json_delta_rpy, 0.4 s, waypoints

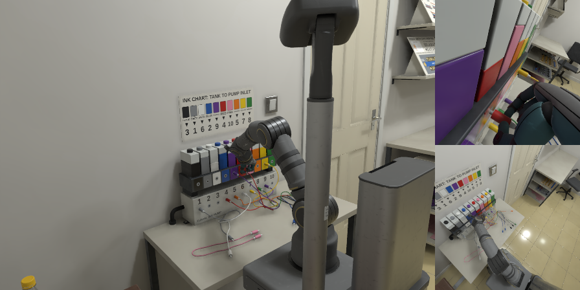R 583 -188 178, 42 1 -91, 0 -100 -1, 1, tips 14 29 90, 15 48 92, 5 37 53. Base. Camera -467 707 696, 79 -56 -26, -59 -81 -5

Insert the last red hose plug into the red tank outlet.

{"arm": {"position": {"x": 5.4, "y": 2.4, "z": 0.5}, "rotation": {"roll": 0.0, "pitch": -0.2, "yaw": 0.5}, "grip": 0.00, "thumb": {"thumb_x": 2.8, "thumb_y": 19.9, "thumb_z": -13.0}, "index": {"index_x": 5.0, "index_y": -20.9, "index_z": -16.0}}, "base": {"forward": -0.1, "left": 0.0, "turn_left": 0.0}}
